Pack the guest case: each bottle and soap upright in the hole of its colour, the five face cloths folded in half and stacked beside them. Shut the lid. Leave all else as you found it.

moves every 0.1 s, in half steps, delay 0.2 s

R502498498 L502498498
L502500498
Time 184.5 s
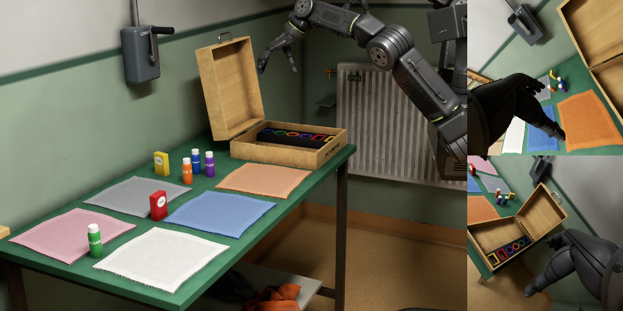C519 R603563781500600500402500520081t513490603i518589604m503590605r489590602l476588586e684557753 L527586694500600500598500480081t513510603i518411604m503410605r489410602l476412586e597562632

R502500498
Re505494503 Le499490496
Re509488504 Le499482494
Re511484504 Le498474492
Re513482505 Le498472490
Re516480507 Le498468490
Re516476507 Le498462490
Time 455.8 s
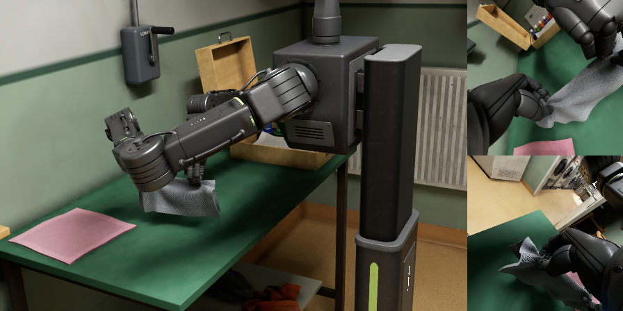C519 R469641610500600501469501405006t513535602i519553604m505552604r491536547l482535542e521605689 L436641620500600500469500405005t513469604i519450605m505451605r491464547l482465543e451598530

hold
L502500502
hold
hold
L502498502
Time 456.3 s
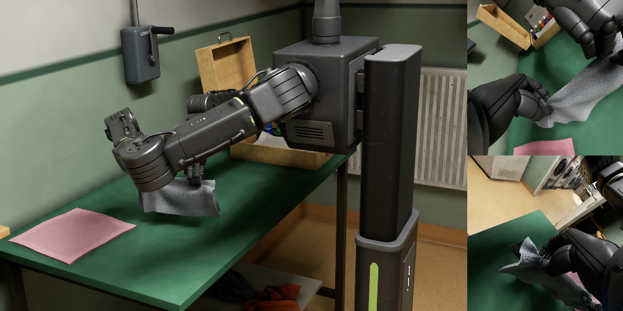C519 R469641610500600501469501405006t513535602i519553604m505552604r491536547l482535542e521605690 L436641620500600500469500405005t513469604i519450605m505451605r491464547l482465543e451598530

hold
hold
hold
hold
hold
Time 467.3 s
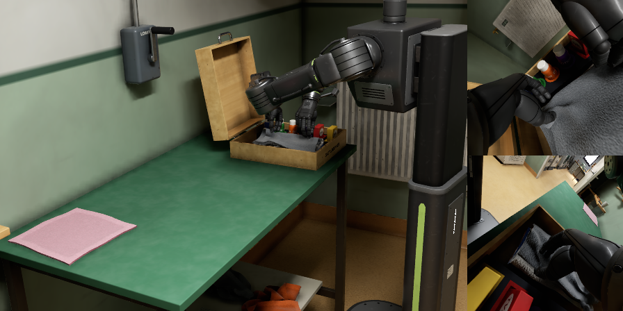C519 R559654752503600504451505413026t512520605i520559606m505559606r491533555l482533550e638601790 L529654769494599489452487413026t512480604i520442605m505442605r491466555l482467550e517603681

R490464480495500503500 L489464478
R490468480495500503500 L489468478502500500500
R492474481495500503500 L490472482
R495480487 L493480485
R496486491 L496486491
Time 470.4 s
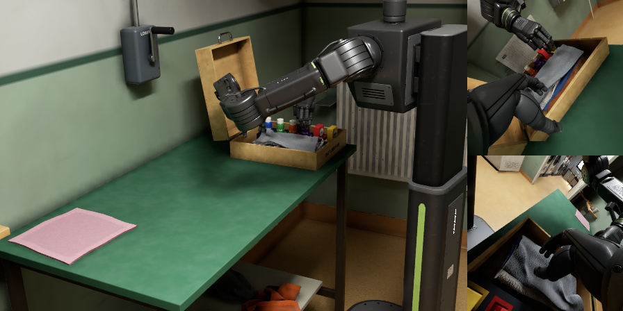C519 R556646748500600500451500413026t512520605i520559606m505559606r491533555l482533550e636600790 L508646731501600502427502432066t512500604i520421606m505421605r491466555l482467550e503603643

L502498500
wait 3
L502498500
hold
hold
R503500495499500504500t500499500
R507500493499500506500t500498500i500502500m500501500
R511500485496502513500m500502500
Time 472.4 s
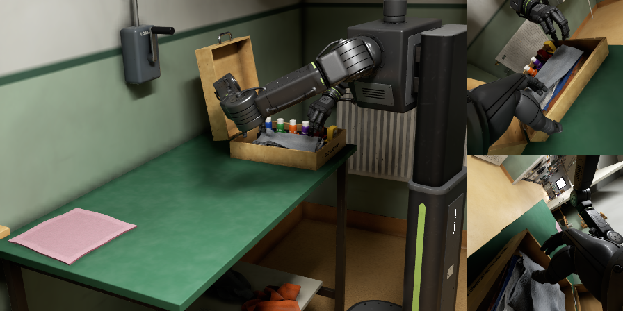C519 R564647735461592492452472417041t513513605i520566606m506566606r491533555l482533550e658603787 L508646731501600502427502432066t512500604i520421606m505421605r491466555l482467550e503603643

R511500484496502513500
hold
hold
hold
hold
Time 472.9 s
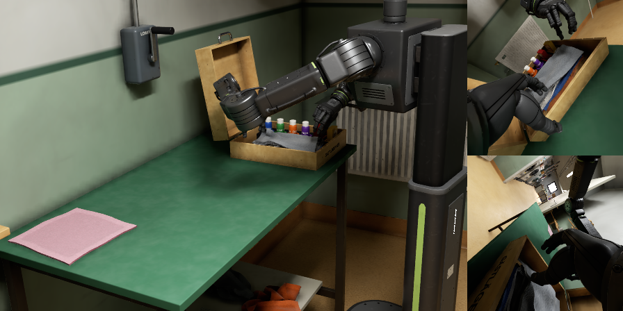C519 R566647732452587491454466418048t512509605i520570606m506570606r491533555l482533550e662603786 L508646731501600502427502432066t512500604i520421606m505421605r491466555l482467550e503603644

R502500498
R501502496
R499504496500498498500
R499506496497498496500
R499510496497498495500
R499512496496498493500
R497512495498496492500
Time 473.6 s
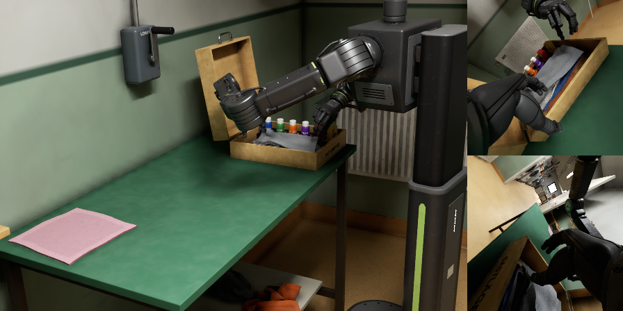C519 R565649731453588489454466418049t512509605i520570606m506570606r491533555l482533550e661604785 L508646731501600502427502432066t512500604i520421606m505421605r491466555l482467550e503603644

R497512496498496492500
R497512495498498492500
R499512494498498492500
R499514496498498492500
R499514496496496493500
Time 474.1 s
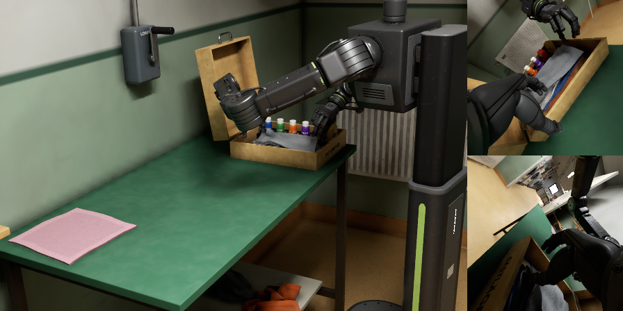C519 R565652730459590487454467418049t512509605i520570606m506570606r491533555l482533550e658605785 L508646731501600502427502432066t512500604i520421606m505421605r491466555l482467550e503603644

R497514496496496493500
R497512495496496493500
R497512496498498492500
R497512495498498492500
R497514495499498494500
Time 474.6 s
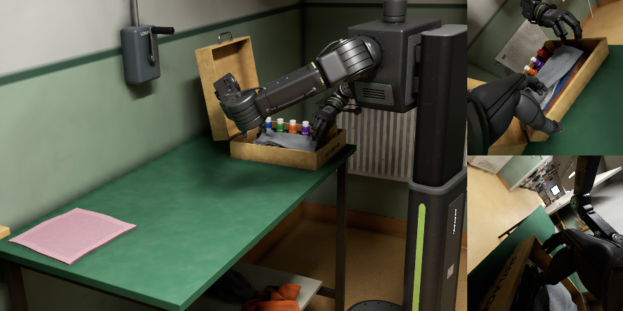C519 R564655730465592484454468417049t512509605i520570606m506570606r491533555l482533550e656607785 L508646731501600502427502432066t512500604i520421606m505421605r491466555l482467550e503603643

R497514496499498494500
R497512496
R497512495
R495512495500500498500
R495512495t500501500m500499500
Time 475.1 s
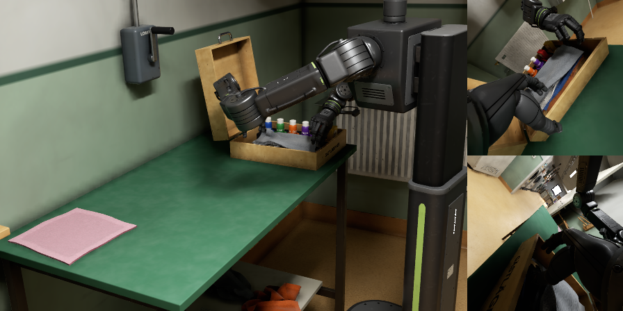C519 R564658729468593483454469417049t512509605i520570606m506570606r491533555l482533550e654609785 L508646731501600502427502432066t512500604i520421606m505421605r491466555l482467550e503603643

R495512493i500499500
R495510493
R494510491t500502500m500498500
R494508489
R493506487t500507500i499497500m500496499r500500499l500500499
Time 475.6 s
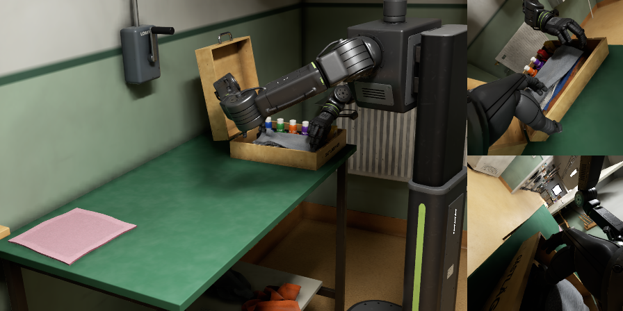C519 R562660728468593483453469417046t512510605i520569606m506568606r491533555l482533550e652611784 L508646731501600502427502432066t512500604i520421606m505421605r491466555l482467550e503603643

R493504487t500503500i500496500r500500501l501500500
R493502487t500503500i500495500m500496500
R493502485t500503500i500498500m500497500r500501500
R493502485t500501500i500497500m500499500
R493502485t500501500m500499500
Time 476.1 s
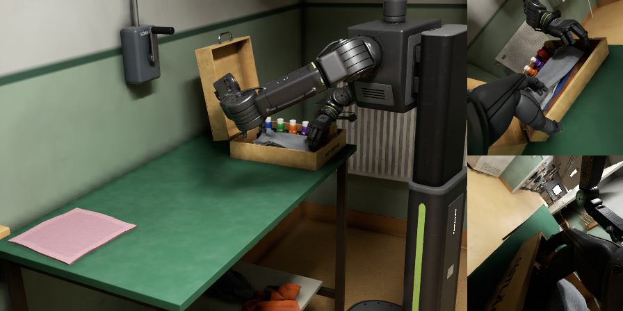C519 R561661726468593483453469417037t513515605i520564606m506564605r491534556l483533550e650613783 L508646731501600502427502432066t512500604i520421606m505421605r491466555l482467550e503603643

R493502487t500506499i500494499m500496499r500500499l500500499
R493504487t500504500i500496500m500496500r500500501l499500500e485502499
R495504487t500505499i500496499m500498499r500499500
R495502487t500500501i500499500m500499500r500500501l500500501
R496502489t500502500i500498500m500499500
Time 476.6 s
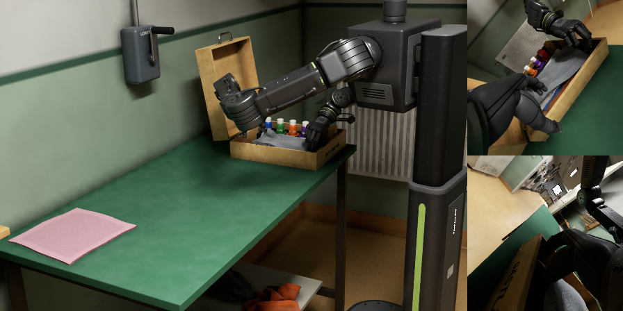C519 R559662723468593483453469417028t513519604i520559605m505560605r491534555l482533550e647614783 L508646731501600502427502432066t512500604i520421606m505421605r491466555l482467550e503603643

Rt500506499i500497500m500497500r500500499l501500499
Rt500501500i500499500m500501501r501500500l501500500
Rt500499500i500501500m500500501r501500500
Rr500500501l500500501
R502498498t500498500i500502500
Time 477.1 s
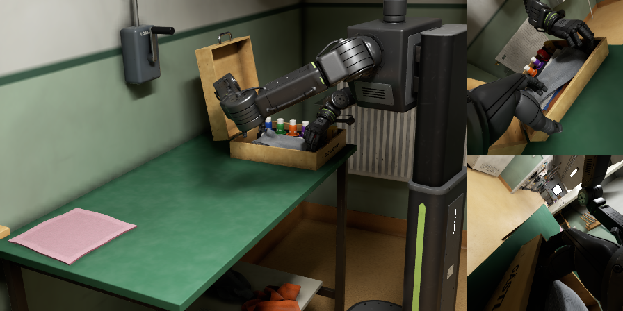C519 R558662722468593483453469417024t513522604i520557605m506559605r492534555l483533550e646614782 L508646731501600502427502432066t512500604i520421606m505421605r491466555l482467550e503603643

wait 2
R502498498
R504496497498498498500
R507490496497498495500
R512486498496496493500
R512478500496496491500
R513472502494496491500
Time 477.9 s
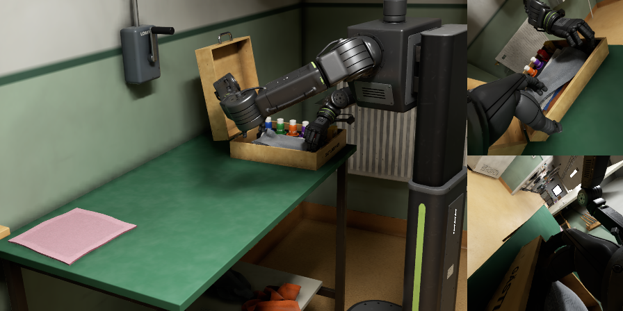C519 R559661722470594481454469417027t513520604i520559605m505559606r492534556l482533550e646614783 L508646731501600502427502432066t512500604i520421606m505421605r491466555l482467550e503603643

R511466504494496491500
R509464504495498493500
R510466508499498494500
R511468512504500497500
R511468514511502504500
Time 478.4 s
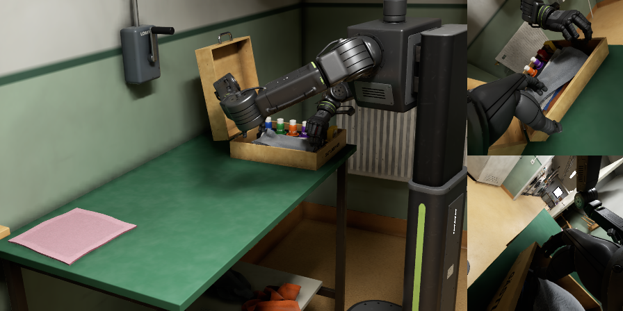C519 R562654723477595478454469417027t513520604i520559605m505559606r492534556l482533550e646610785 L508646731501600502427502432066t512500604i520421606m505421605r491466555l482467550e503603643

R512472518514504507500
R512474520518504511500
R512474520518504511500
R512476518516504511500
R511480514514504507500
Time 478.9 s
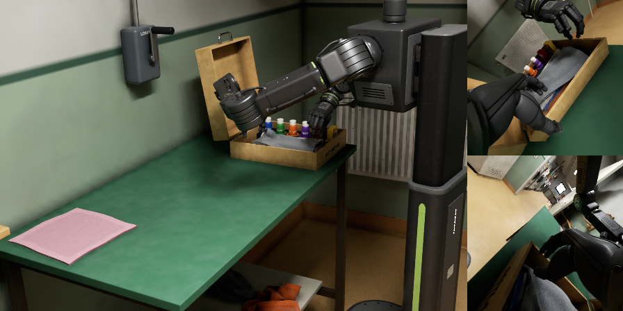C519 R564649727471595489453475415027t513520604i520559605m505559606r492534556l482533550e650606787 L508646731501600502427502432066t512500604i520421606m505421605r491466555l482467550e503603643

R508486509509504506500
R505490505507502505500
hold
hold
hold
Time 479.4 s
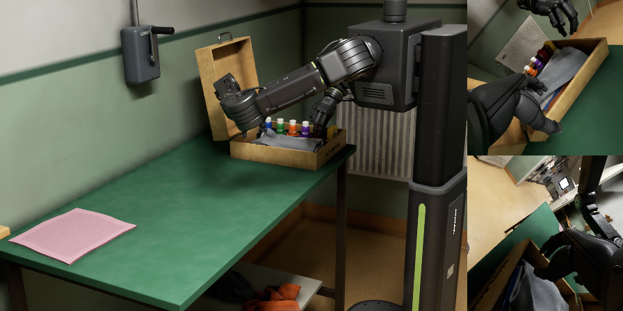C519 R565646730467594495452479415027t513520604i520559605m505559606r492534556l482533550e653604787 L508646731501600502427502432066t512500604i520421606m505421605r491466555l482467550e503603643

R500498500500500498500t500499500
R498498500499502496500t500498500i500502500m500502499
R494498501500504492500
R488498502502506489500t500497500i500502500m500503500
R485498505501508484500t500496500i500504500m500504500
R479498508500508480500t500497500i500503500m500503500
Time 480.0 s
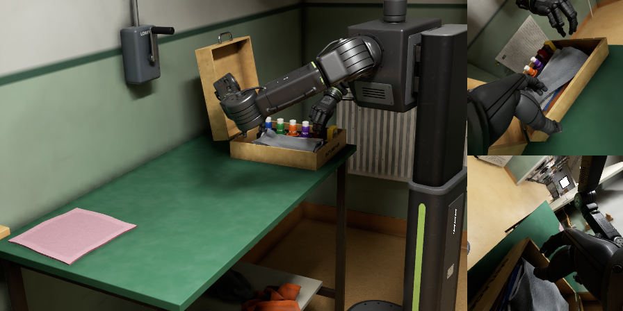C519 R564646730470595495451480415030t512518604i520561605m506561605r492534556l482533550e651604788 L508646731501600502427502432066t512500604i520421606m505421605r491466555l482467550e503603644

R477496509502510477500t500495500i500505500m500505500
R477496509501510475500t500498500i500502500m500502500
R477496509501512475500t500494500i500506500m500506500
R477496509502510477500t500498500i500502500m500502500
R479496508502510479500t500494500i500505500m500505500
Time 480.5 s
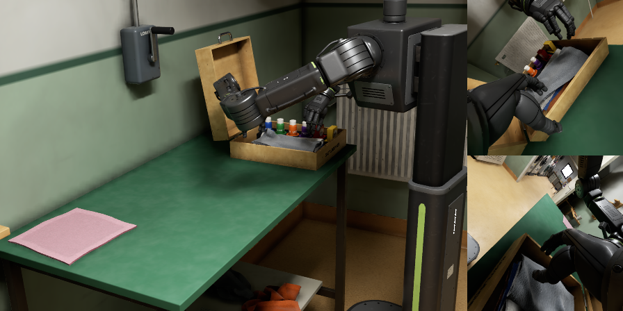C519 R560646732484599497443488419040t512514604i520566605m506566605r492534556l482533550e643605788 L508646731501600502427502432066t512500604i520421606m505421605r491466555l482467550e503603643

R483496507501508484500t500498500i500501500m500501500
R487498505502506487500t500496500i500504500m500504500
R492498502500504492500i500502500m500502500
hold
hold
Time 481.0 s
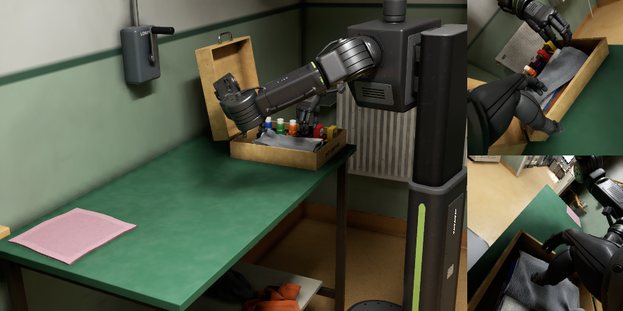C519 R556646734497600498437497422050t512508604i520571605m506571605r492534556l482533550e636605788 L508646731501600502427502432066t512500604i520421606m505421605r491466555l482467550e503603643

hold
hold
B500504502
B501511505
B502518509
B502525513
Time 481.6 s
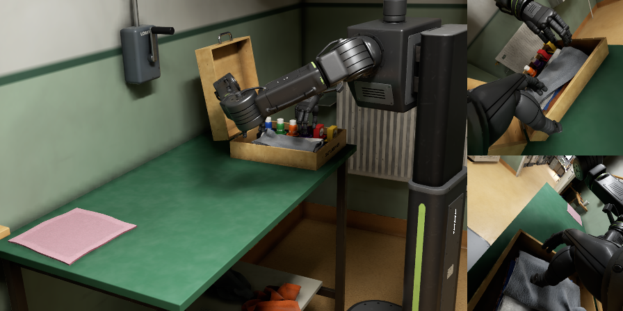C519 R555646733498600498437497422052t512507604i520572605m506572605r492534556l482533550e633605787 L507646729501600501427502431066t512500604i520421606m505421605r491466555l482467550e501603641

B503533516
B504539519
B504545522
B504550525
B504555527
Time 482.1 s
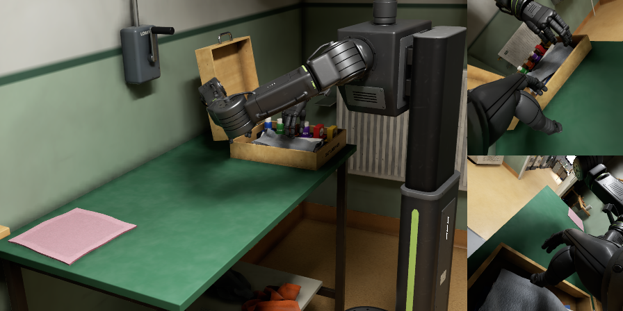C519 R537646715498600498442497418052t512507604i520572605m506572605r492534556l482533550e612605774 L490646708501600502432502427066t512500604i520421606m505421605r491466555l482467550e490603620

B504560530
B504564531
B505566533
B505568534
B505569534
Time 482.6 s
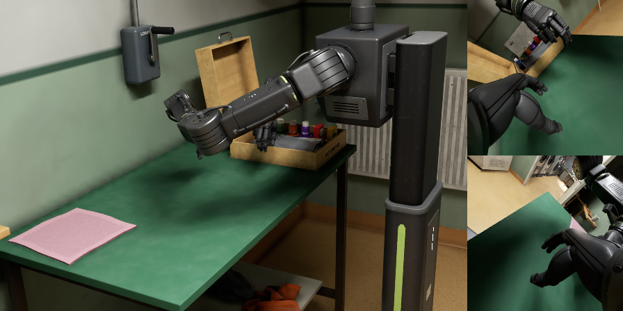C519 R513646684499600498451498413052t512507604i520572605m506572605r492534556l482533550e578605748 L466646673501600502440502420066t512500604i520421606m505421605r491466555l482467550e474603581

B504569534
B504569534
B505568534
B505566533
B504563532
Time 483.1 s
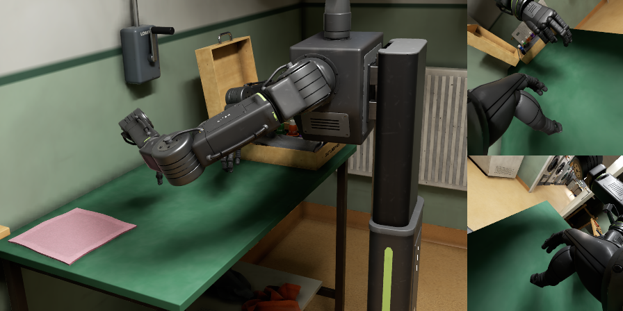C519 R484646637499600498464498407052t512507604i520572605m506572605r492534556l482533550e543605714 L440646620501600502452502412066t512500604i520421606m505421605r491466555l482467550e461603535

B504560529
B505555527
B504550525
B503545523
B503539519
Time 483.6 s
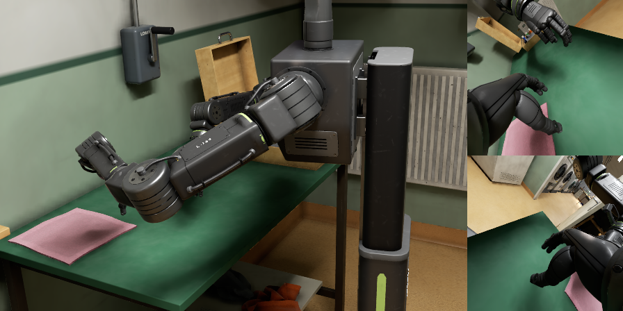C519 R468645602499600498473498404052t512507604i520572605m506572605r492534556l482533550e517605682 L426646580501600502461502408066t512500604i520421606m505421605r491466555l482467550e456603495

B503532516
B502525512
B502518509
B501510505
hold
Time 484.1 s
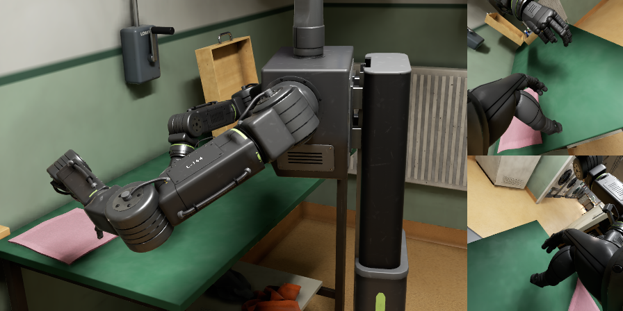C519 R460646580499600498479498402052t512507604i520572605m506572605r492534556l482533550e505605664 L419646555501600502467502406066t512500604i520421606m505421605r491466555l482467550e454603474

hold
hold
hold
hold
hold
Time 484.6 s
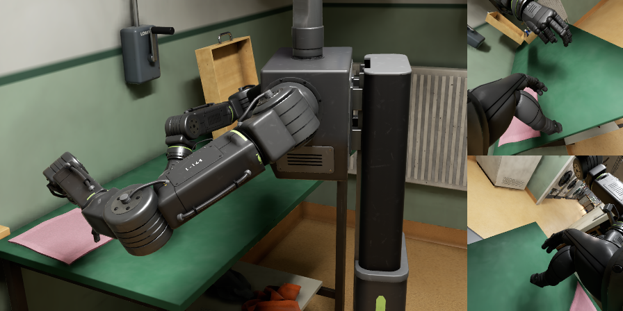C519 R459646579499600498480497402052t512507604i520572605m506572605r492534556l482533550e504605663 L419646554500600502467502406066t512500604i520421606m505421605r491466555l482467550e454603473

hold
hold
R496500503i500501500m500501500
R489502506500502500500t500498500i500502500m500502500
R476504511500506500500
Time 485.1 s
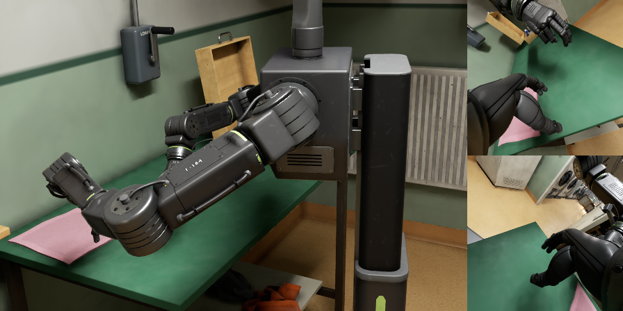C519 R459646578499600498480498402052t512507604i520572605m506572605r492534556l482533550e504605663 L419646553500600502467502406066t512500604i520421606m505421605r491466555l482467550e454603473

R464506515500508500500t500497500i500502500m500502500
R448508525500510500500t500497500i500503500m500503500
R433510530500512500500
R424512536500516500500t500496500i500504500m500504500
R420512536500516502500t500498500i500502500m500502500
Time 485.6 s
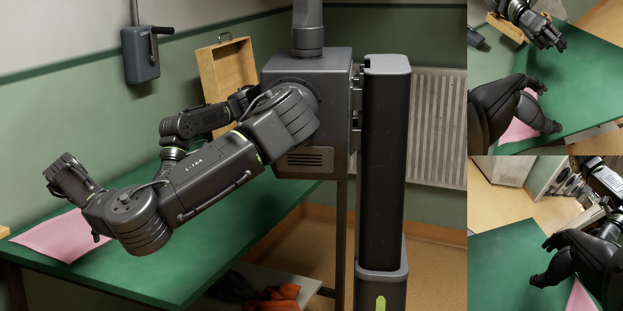C519 R451647582500600498475498403059t512503604i520575605m506575605r492534556l482533550e503604662 L419646553500600502467502406066t512500604i520421606m505421605r491466555l482467550e454603473

R420512536502516502500t500496500i500504500m500504500
R419514535502516502500i500502500
R419516533500516502500t501495500i500504500m500504500
R420520526500516502500t501498500
R418524520500518502500t500496500i500504500m500504500
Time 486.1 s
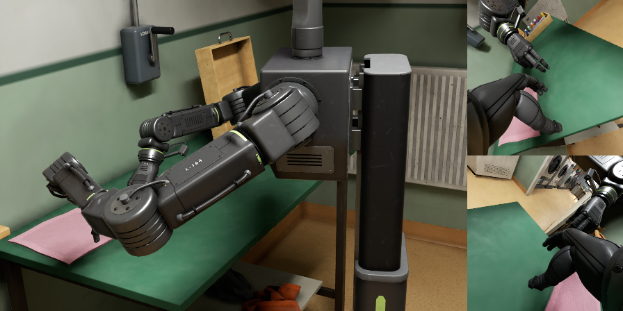C519 R433650589500600498464498407069t512498604i520580605m506580605r492534556l482533550e498605659 L419646553500600502467502406066t512500604i520421606m505421605r491466555l482467550e454603473

R417526515500518502500
R417528513500518502500t500496500i500504500m499504500
R416528511500516502500i500502500
R418530510500516502500t500497499i500503499m500504500
R418530510502516502500
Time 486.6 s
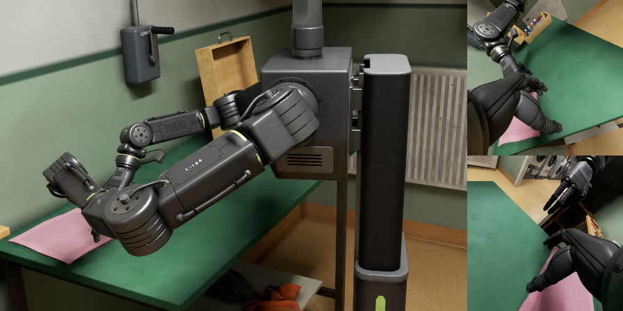C519 R418655593499600498454498411079t512493604i520586605m505585605r492534556l482533550e490607650 L418646553500600502467502406066t512500604i520421606m505421605r491466555l482467550e454603473

R425538511502516502500t500497499i500503499m500503500
R433546509502514502500m500502500
R452552505
R472550504500506502500
R488542500
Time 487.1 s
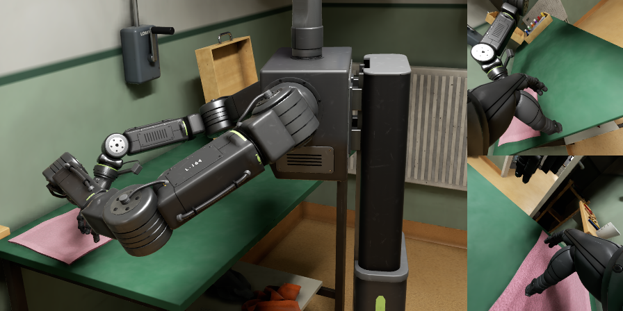C519 R401663595499600498445498417081t512490603i520589604m505589605r492534556l482533550e482608638 L418646553500600502467502406066t512500604i520421606m505421605r491466555l482467550e454603473

R496528501
R500516500
hold
hold
hold
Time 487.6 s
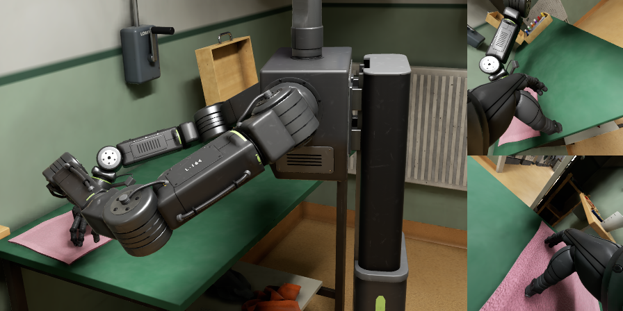C519 R398670595499600498443498418081t512490603i520589604m505589605r492534556l482533550e480610633 L419646553500600502467502406066t512500604i520421606m505421605r491466555l482467550e454603473

R504498499
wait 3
R504502499
hold
R502504500
R502504500
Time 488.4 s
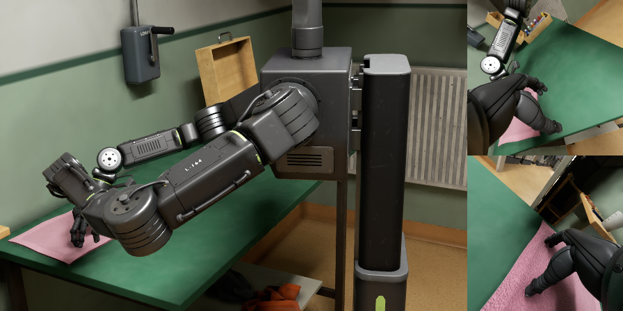C519 R399671595499600498443498418081t512489603i520589604m505589605r492534556l482533550e481610633 L418646553501600502467502406066t512500604i520421606m505421605r491466555l482467550e454603473

R502504500
R504504499
hold
Rm500501500
hold
Rt501501500i499500500
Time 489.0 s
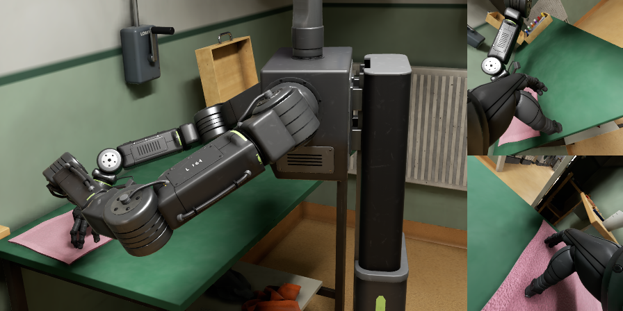C519 R399672595499600498443498418081t512489603i520589604m505589605r492534556l482533550e480610632 L419646553500600502467502406066t512500604i520421606m505421605r491466555l482467550e454603473

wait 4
R502502500
Rt501502500m500501500
hold
hold
Rt501503501
Rt501504501m499501501
hold
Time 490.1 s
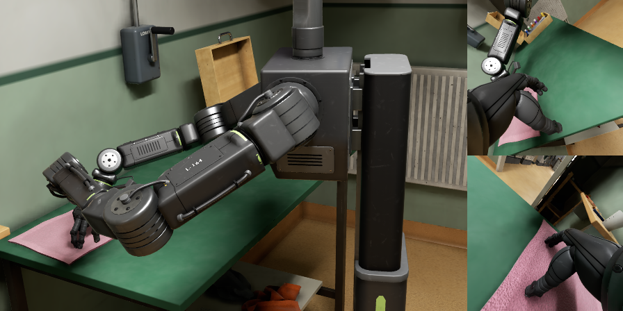C519 R399672595499600498443498418081t513489602i520589604m506590605r492534556l482533550e480610632 L419646553500600502467502406066t512500604i520421606m505421605r491466555l482467550e454603473

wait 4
Rm499502499
hold
hold
hold
Ri501500500
hold
hold
Rm499501500
hold
R504502499500498500500
R504502499500496500500
R505500497500492500500
R509502496500486500500
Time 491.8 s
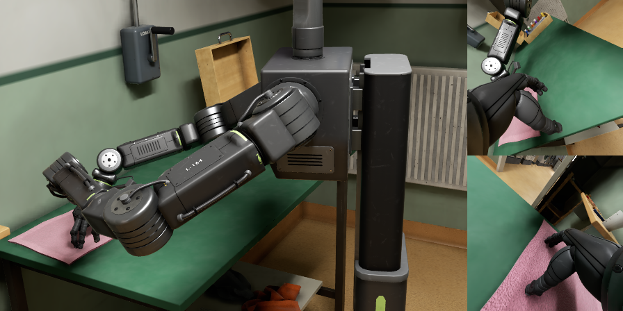C519 R399672596499600498444498417081t513491603i520589604m505590605r492534556l482533550e480610632 L419646553500600502467502406066t512500604i520421606m505421605r491466555l482467550e454603473

R513502493500478500500i500499500
R516502491500470500500
R518502490500464500500m502500500
R520502490500462500500m503499501
R520502490500460500500
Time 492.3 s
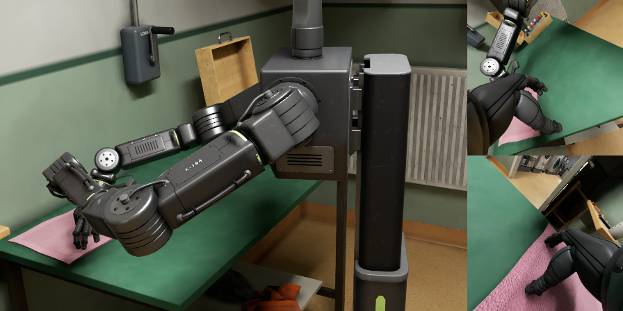C519 R401672594499600499460498408081t513491603i520589604m503591605r492534556l482533550e479609630 L419646553500600502467502406066t512500604i520421606m505421605r491466555l482467550e454603473

R522500489500458500500i500499500
R524502487500458498500i500497500m503499500
R524502489500458498500i500496501m504499500
R524500487500458498500i500495502
R524500487500458500500t500503500
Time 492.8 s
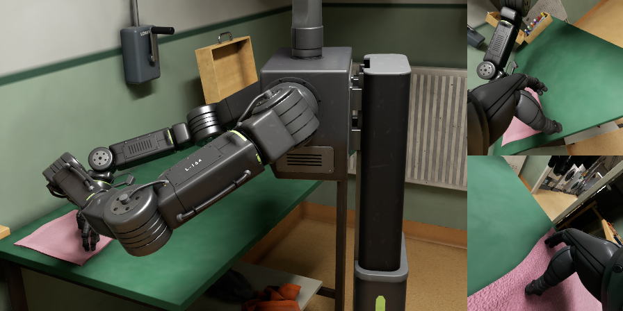C519 R404672593499600498487498401081t513491603i520586604m504589605r492534556l482533550e475607624 L418646553500600502467502406066t512500604i520421606m505421605r491466555l482467550e454603473

R524500489500458500500i500495501m503500500
R525500491502466500500i501496501m502501500
R521500494502478500500t499503501i501496501
Ri501497501
hold
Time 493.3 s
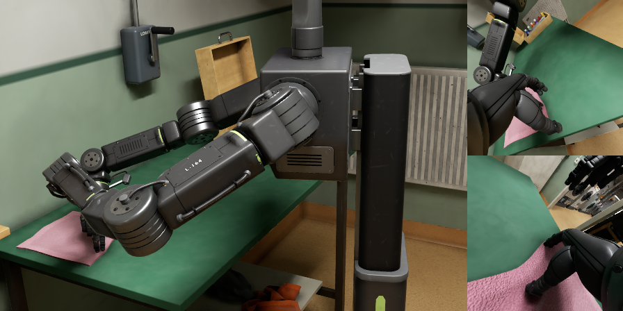C519 R406671591499600498509498400080t513492603i518581606m506588605r492534556l482533550e471602614 L418646553501600502467502406066t512500604i520421606m505421605r491466555l482467550e454603473

R512502500m501502500
Rt500502500i502499500m501502500
Rt500501500
Rt501501500i502500500m501503500
Ri502500500
Rm500503499
Ri502500500
Rm500503499
Rt502501500
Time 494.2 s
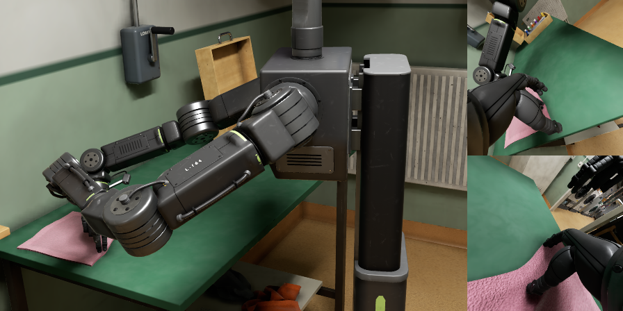C519 R407671591500600498510498401079t512493603i520581606m505589605r492534556l482533550e471602615 L419646553500600502467502406066t512500604i520421606m505421605r491466555l482467550e454603473

Ri502499500m500504500
hold
hold
Rt502501501i502498501
Ri501497501
Rt503501501
Rt503500500i501499500
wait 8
Rm501504499
hold
hold
Ri500499500
Rt503500499
Rm500503499
hold
Rt502500500
Ri501498501
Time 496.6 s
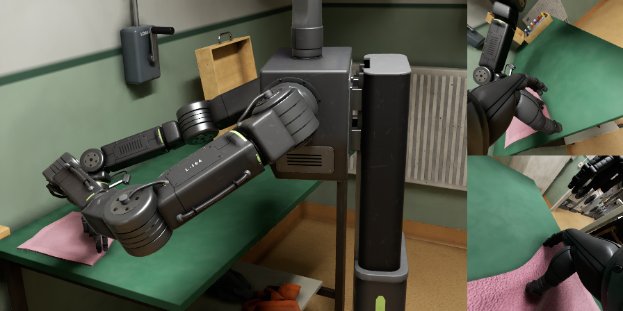C519 R407672591500600498511498401080t515493602i519581606m505590605r492534556l482533550e471602615 L419646553500600502467502406066t512500604i520421606m505421605r491466555l482467550e454603473

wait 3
Ri501499500m501501500
hold
Ri501500500m500500501
hold
Ri501501500m500499501
Rt501501500
Rm500498500
Rt500501500i501502499
hold
Rm500497500
hold
hold
Ri502501500m500497501
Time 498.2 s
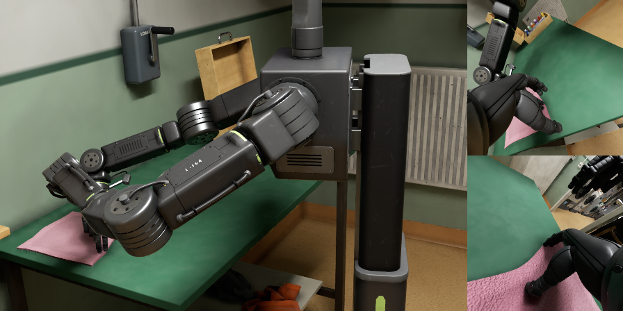C519 R407671591500600498511498401080t515493602i519580606m505590605r492534556l482533550e471602615 L419646553500600502467502406066t512500604i520421606m505421605r491466555l482467550e454603473

Rm500496501
Ri502500500
Rm500496501
Rt499501500i501499500
Rm500496501
Ri501499501
Ri501498501m500496501
hold
Ri501498500m500496501
R506498501
R505494503i501498501
R503484504i501497501
R503476504500504500500t499498502i500498501
R500474502500514500500t499497501i500501500m500499500
R497478505500524500500t499497500i500510498m500502499e514506548
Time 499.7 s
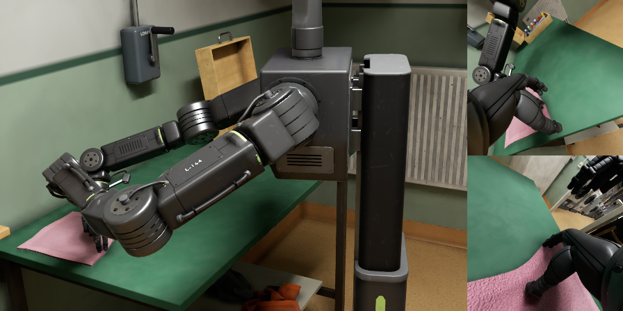C519 R407670591500600498510498401077t514493603i520577607m505587606r492534556l482533550e471603617 L418646553501600502467502406066t512500604i520421606m505421605r491466555l482467550e454603473

R491486506500532500500i500511497m500503499e512504540
R487492507500536500500
R485496507500536500500
R485498507500536500500i500503499
R484500509500536500500
